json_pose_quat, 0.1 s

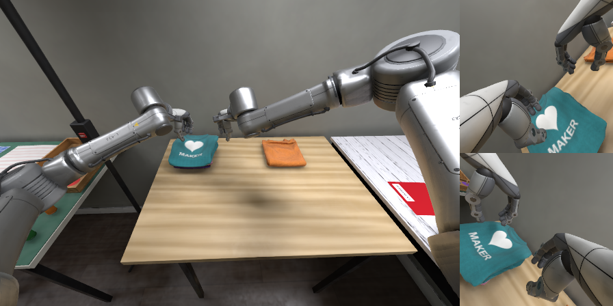R 731 1 161, 11 3 -99, 94 33 11, 36, tips 14 25 134, 25 77 136, 6 77 135, -11 78 131. L 734 168 163, 11 -3 -99, -94 32 -11, 36, tips 14 -24 134, 25 -77 135, 7 -77 135, -11 -77 131. Base. Camera 142 -1 558, 76 -2 -65, -3 -100 0
{"right": {"position": [0.731, 0.001, 0.161], "rotation": [0.034, 0.579, 0.813, 0.043], "gripper": 0.036, "thumb": [0.014, 0.025, 0.134], "index": [0.025, 0.077, 0.136], "middle": [0.006, 0.077, 0.135], "ring": [-0.011, 0.078, 0.131]}, "left": {"position": [0.734, 0.168, 0.163], "rotation": [0.034, -0.581, 0.812, -0.045], "gripper": 0.036, "thumb": [0.014, -0.024, 0.134], "index": [0.025, -0.077, 0.135], "middle": [0.007, -0.077, 0.135], "ring": [-0.011, -0.077, 0.131]}, "base": [0.000, 0.000, 0.000]}

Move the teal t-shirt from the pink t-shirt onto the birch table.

{"right": {"position": [0.706, 0.026, 0.157], "rotation": [0.029, 0.579, 0.814, 0.039], "gripper": 0.038, "thumb": [0.015, 0.024, 0.134], "index": [0.025, 0.078, 0.136]}, "left": {"position": [0.708, 0.187, 0.158], "rotation": [0.027, -0.581, 0.812, -0.041], "gripper": 0.039, "thumb": [0.015, -0.024, 0.134], "index": [0.025, -0.079, 0.135], "middle": [0.007, -0.079, 0.135], "ring": [-0.011, -0.078, 0.131]}}
